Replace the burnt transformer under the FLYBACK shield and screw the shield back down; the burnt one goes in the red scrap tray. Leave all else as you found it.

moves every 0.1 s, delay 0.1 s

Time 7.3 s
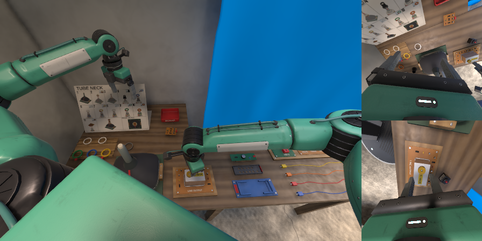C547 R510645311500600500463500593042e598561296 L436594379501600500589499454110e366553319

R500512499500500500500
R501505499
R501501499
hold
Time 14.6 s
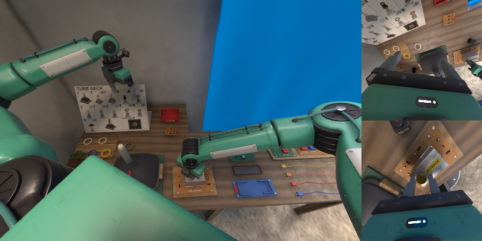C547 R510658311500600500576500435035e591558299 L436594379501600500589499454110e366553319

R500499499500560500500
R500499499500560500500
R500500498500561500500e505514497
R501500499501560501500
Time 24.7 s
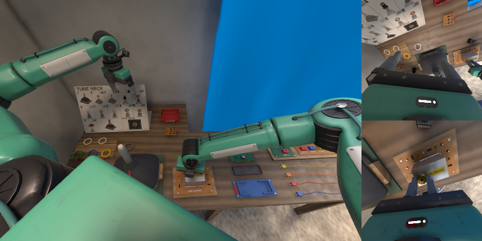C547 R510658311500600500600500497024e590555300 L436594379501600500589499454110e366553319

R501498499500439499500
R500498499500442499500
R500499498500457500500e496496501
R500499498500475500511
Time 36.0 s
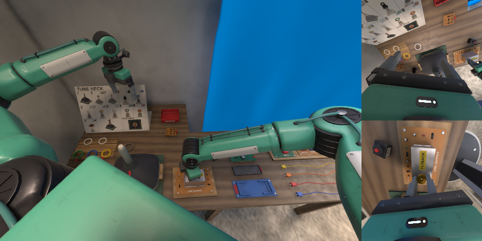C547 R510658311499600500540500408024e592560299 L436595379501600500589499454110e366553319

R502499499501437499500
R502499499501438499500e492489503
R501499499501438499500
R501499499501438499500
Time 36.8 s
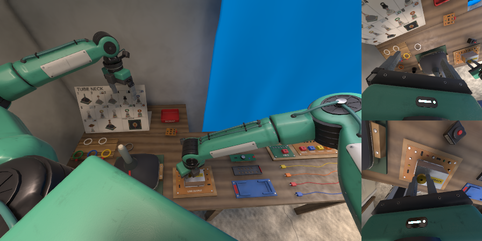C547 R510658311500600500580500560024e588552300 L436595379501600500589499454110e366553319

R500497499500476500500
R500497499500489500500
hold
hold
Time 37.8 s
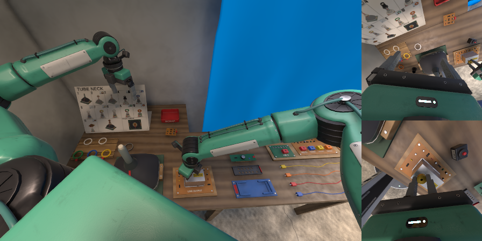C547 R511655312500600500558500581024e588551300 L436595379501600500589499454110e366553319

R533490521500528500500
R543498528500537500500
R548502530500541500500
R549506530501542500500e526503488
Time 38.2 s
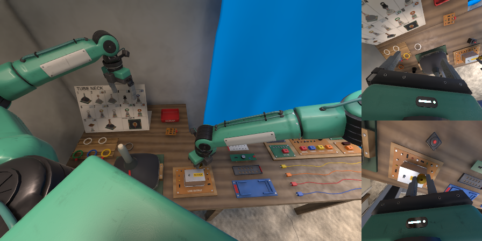C547 R525651322500600500587500549024e598546296 L436594379501600500589499454110e366553319

R548507530501542500500e522504489
R544511529501539500500e518510491
R541518526500535500500e514516493
R533527520500528500500
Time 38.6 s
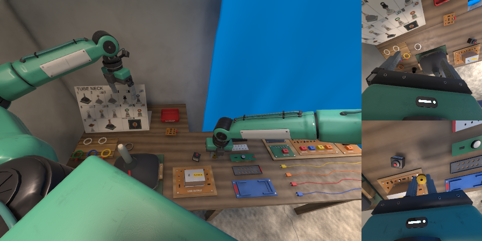C547 R544656335500600500600500492024e609549291 L435594379501600500589499454110e365553319

R523533514500519500500
R512536507501510499500
R505535502501505499500e490525505
R501530499e492522503
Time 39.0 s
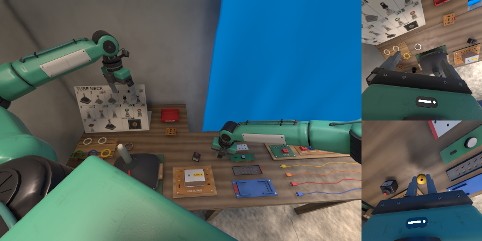C547 R552670340500600500594500467024e610559290 L435594379501600500589499454110e365553319

R500523499e497524499
R500513499e502521496
R501505499500500500516e503514496
hold
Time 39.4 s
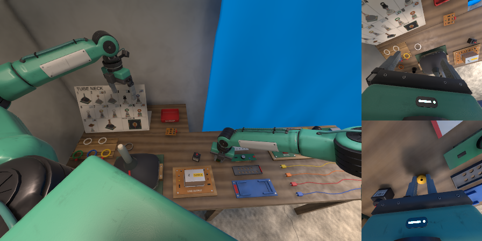C547 R553678340500600500594500466024e609568290 L435594379501600500589499454110e365553319

hold
hold
hold
hold
R500488499
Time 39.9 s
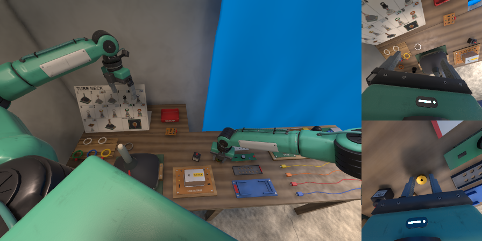C547 R553679340500600500594500466040e609569290 L435594379501600500589499454110e365553319

R500476498
R499463498501501500500
R495457495500504501507e507472498
R487455488500512500500
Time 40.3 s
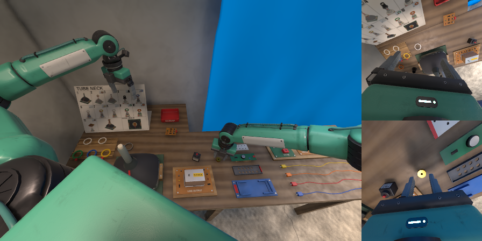C547 R552667340500600501594500465040e612563289 L435594379501600500589499454110e365553319

R477460480500521500513
R466472472500531500500
R458484466500538500509e485488509
R454491463500542500500e477492513
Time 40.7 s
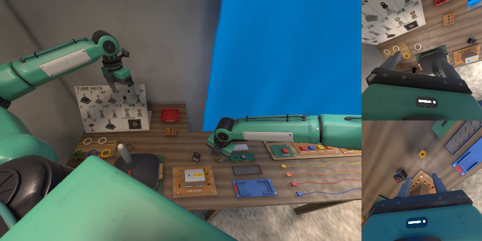C547 R541653331500600501576500435065e612552289 L435594379501600500589499454110e365553319

R454495463500542501509
R457498465500540501500
R463501469500536501500
R474506477500526500500
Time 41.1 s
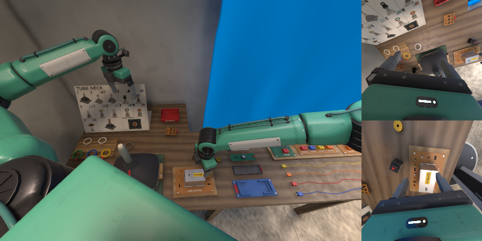C547 R523651316500600501526501404075e603550294 L436594379501600500589499454110e366553319

R485509487499515500500
R494507494e494506503
R499504498e497503502
R501502499e500501500
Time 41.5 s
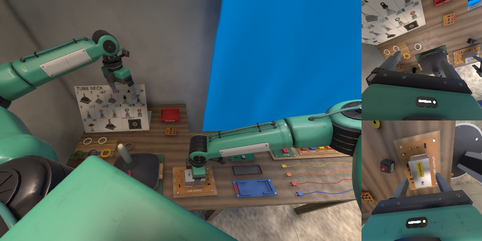C547 R517655312500600500507500400075e597555297 L436594379501600500589499454110e366553319

Re500501500
hold
hold
hold
R500510499501501500500
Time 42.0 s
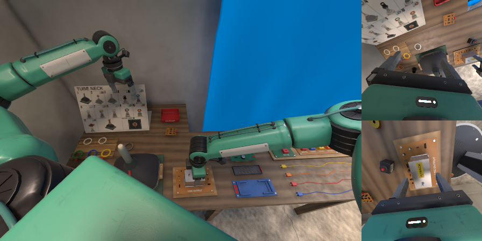C547 R517655312500600500507500400075e597555297 L436594379501600500589499454110e366553319

R499520499
R499523499
R500521500
R501513499
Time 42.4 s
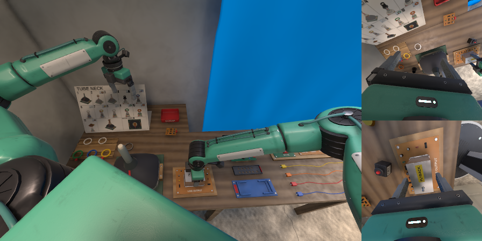C547 R516663312500600500507500400075e595560298 L436594379501600500589499454110e366553319

R500505499
hold
hold
R501499499500500500460
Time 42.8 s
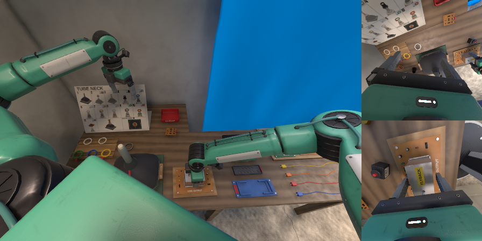C547 R516666312500600500507500400075e595562298 L436594379501600500589499454110e366553319

R501499499500500500460
R501499499500500500460
R500499499500500500490
R500499498500500500490
R500499498500500500490
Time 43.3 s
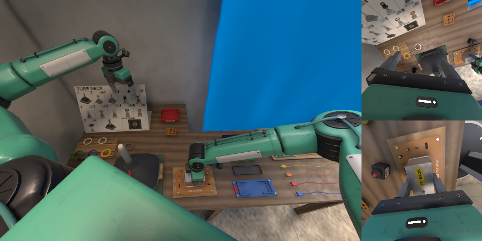C547 R517666312500600500507500400056e595562298 L436594379501600500589499454110e366553319

hold
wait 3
R500488499 L508503492500503500497
R500476499e503482500 L517509485500506500492
R501464499e506474499 L528514477500509500500
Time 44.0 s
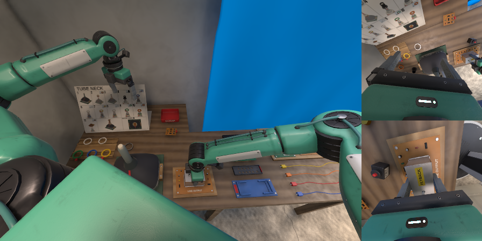C547 R516666312500600500507500400056e595562298 L436594379501600500589499453110e366553319

R501458498e508474497 L535518472500512500494
R501455499e508472496 L541521468501514500500
R505457499e510472494 L544524466501515500494
R520466501e522476488 L544525464500515500500
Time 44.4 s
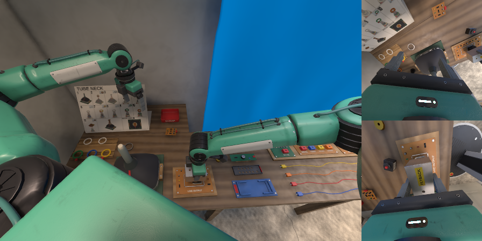C547 R517648312500600500506500400056e598550297 L450603368500600500579500439096e369553323

R538476505e534483481 L544524464499515500494
R552487507500500501500e542490475 L545524464500515500500
R559494507e544493471 L546524464500516500493
R561498508e540494470 L545524465500516499500
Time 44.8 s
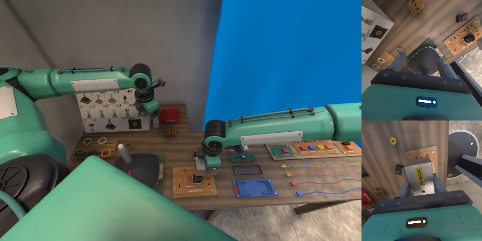C547 R531637314500600500507500400056e611542289 L469614353500600500563500423084e379554334

R560499508 L544525465500515499494
R556498508 L543524464500515500500
R552498507 L544524464500515500494
R541499505 L545524464500515500500e557513528
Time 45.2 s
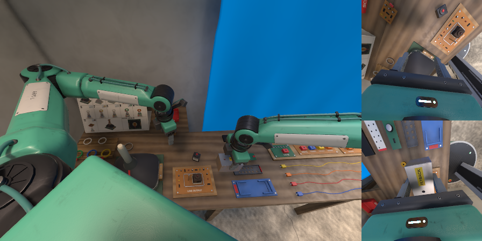C547 R555637318499600500507500400056e627540275 L487625338500600500544500410071e396558347

R528499502 L544525464500515499494
R514499501 L543525465500515499500
L541526466500515500496
L536529470500513500500
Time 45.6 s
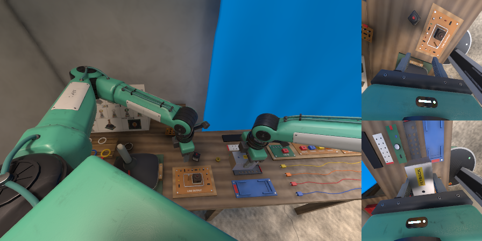C547 R568637320499600500507500400056e634540268 L506635324500600500523500403059e420565358

L530534474500511499500
L520537482500507499500e532523498
L511538490500504500500
L504532496
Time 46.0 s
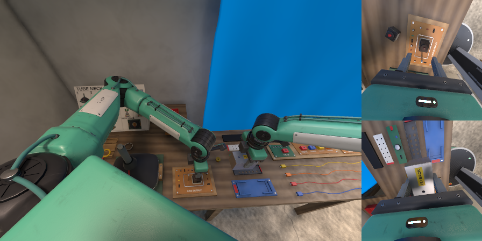C547 R568637320500600500507500400056e633540268 L519650313500600500507500400055e440576359

L501523498500501499500
L499512499
L499505499
L500501500
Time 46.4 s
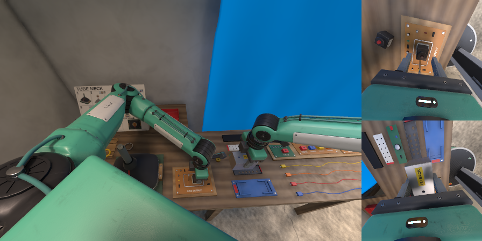C547 R568637320500600500507500400056e634540268 L520661312500600500505500400055e443582358

R500499499 L500500500
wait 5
R499499499
L499499498
hold
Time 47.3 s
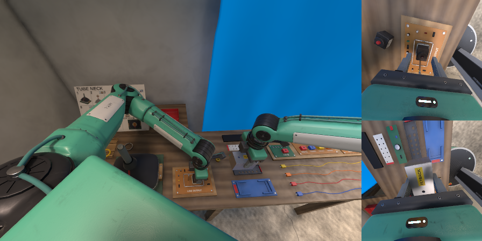C547 R568637320500600500507500400056e634540269 L520661312500600500505500400055e443582358

L500499499
hold
L500501499
L500509498
L500518497
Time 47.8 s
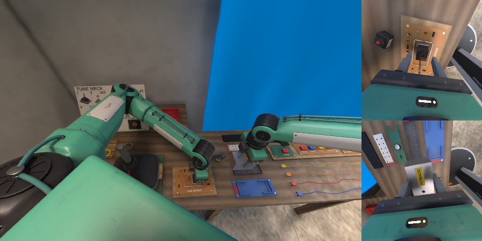C547 R568637320500600500507500400056e634540269 L520661312500600500505500400055e443582358

L499522498
L499520499
L499512499
L500504499501500500500
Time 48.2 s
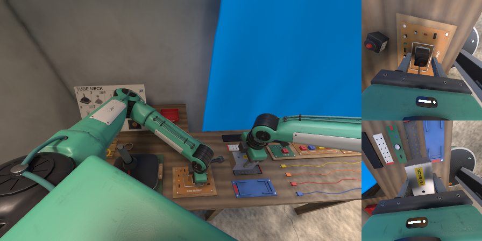C547 R568637320500600500507500400056e634540269 L520670311500600500505500400055e443587356

hold
L500500499
hold
L499499499500500500460
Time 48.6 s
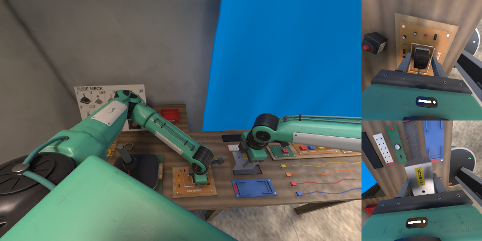C547 R568637320500600500507500400056e633540269 L520671311500600500505500400055e444588356

L499499499500500500460e502497501
L499499499500500500460
L500499499500500500466
hold
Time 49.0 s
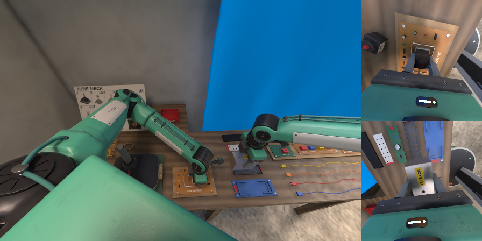C547 R568637320500600500507500400056e634540269 L520671311500600500505500400033e444587356

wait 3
L500488499
L500475499
L500462499
L499454501500499500500
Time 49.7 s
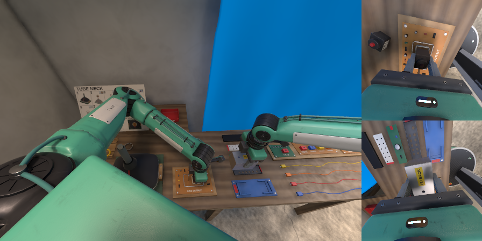C547 R568637320500600500507500400056e634540268 L520664311500600500505500400033e443585357

L496452510500497500500e489470507
L492458522500496500500e481469505
L486472537500493500500
L481487550500490500500
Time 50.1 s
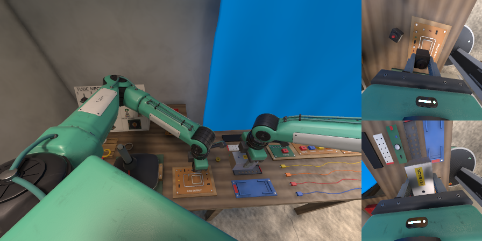C547 R568637320500600500507500400056e633541269 L518646318500600500510500400033e438574360

L479497557500489500500
L478502559501488500500
L478503558501488500500
L478503558501489500500e476493494
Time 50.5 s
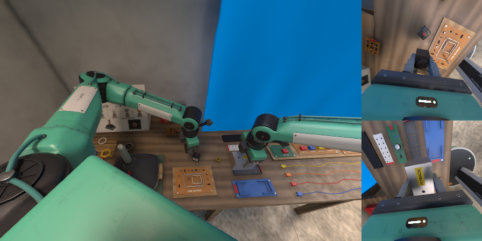C547 R568637320500600500507500400056e634541268 L509646342500600500527500404033e422569357

L478503558501489500500
L478503559502488500500
L479503558502488499500
R500499499 L478504558501489500500
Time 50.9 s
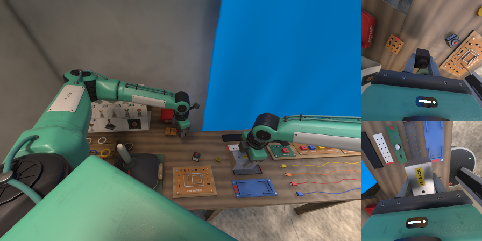C547 R568636320500600500507500400056e634540268 L500647368500600502543501410033e412566354

L479503557501489500500e500498500
L479503558501488500500
L479502558501488500500
L479503557501489500500
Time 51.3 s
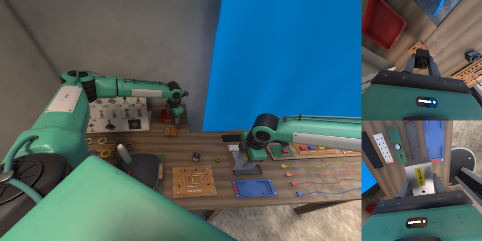C547 R568637320500600500507500400056e634540268 L491650393500600502557501418033e410567353

L480503557502489500500
L480505555502489500500
L482509549501490500500e525508507
L486514541501491500500
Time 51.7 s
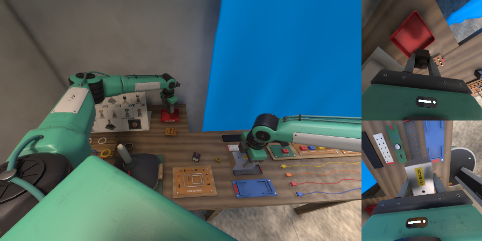C547 R568637320500600500507500400056e634540268 L482653417500600503570502429033e415569355

L492517525
L497518508501498500500
L500512499
L501504498
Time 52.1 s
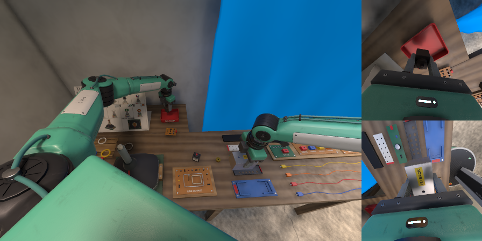C547 R568637320500600500507500400056e634540268 L478660427500600503575502434033e422573356

L502500498
hold
L501499498
hold
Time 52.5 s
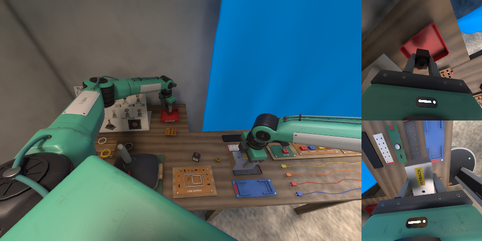C547 R568637320500600500507500400056e634540268 L479661427501600504575502433033e423575356

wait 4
L501497498
hold
L501497498
hold
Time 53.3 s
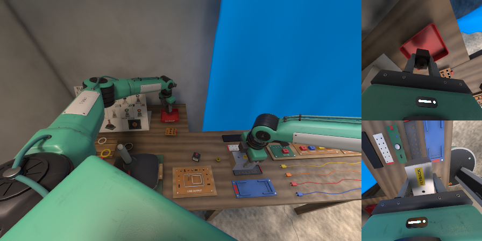C547 R568637320500600500507500400056e634540268 L479661427501600504575502433033e422574356

hold
L500505498
L500513498
L500520498
L500520499
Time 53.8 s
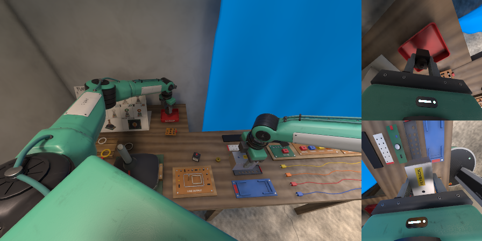C547 R568637320500600500507500400056e634540268 L479665427501600503575502433033e423576356

L500518498
L500514499
L500508498
L500502499500500500521
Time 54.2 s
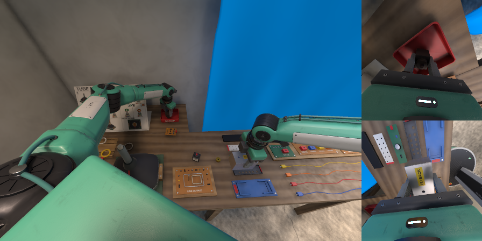C547 R568637320500600500507500400056e634540268 L479673427501600503575502433033e426581356

hold
hold
hold
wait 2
L500487498e500492502
